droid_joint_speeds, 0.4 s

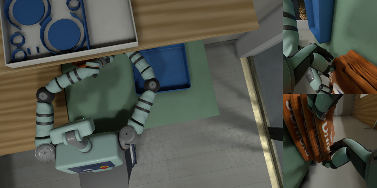R joints 101 62 -66 68 138 -44 -78, 784 -169 83, 69 15 -71, 0 98 21, 29, tips 12 19 104, 18 61 105, 3 60 105. L joints 127 21 -82 69 90 -58 -6, 659 -173 83, 67 12 -73, -1 99 15, 21, tips 13 -23 105, 18 -56 105, 3 -56 105. Torso joints 69. Base. Camera 251 -312 1244, 11 -2 -99, -17 -99 0

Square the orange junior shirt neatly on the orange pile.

[-0.02, 0.01, 0.03, -0.02, 0.02, -0.04, -0.02, 0.46, 0.000, -0.018, 0.000, -0.001, 0.015, 0.000, 0.000, 0.019, 0.000, 0.00, -0.04, 0.01, -0.05, 0.01, 0.00, -0.02, 0.59, -0.001, 0.012, 0.000, 0.000, -0.011, 0.000, 0.000, -0.012, 0.000, 0.000, 0.000, 0.000, 0.000]
